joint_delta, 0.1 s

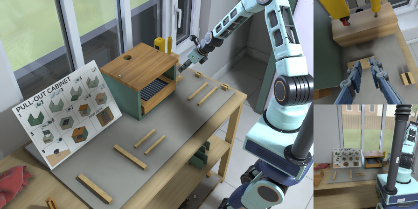R joints 41 47 24 106 9 -1 -39, 627 -181 108, 56 2 -83, 1 -100 -2, 22. Torso joints 422. Base. Camera -153 956 1119, 47 -56 -68, -76 -64 0

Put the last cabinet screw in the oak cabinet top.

R495522497490495486499500
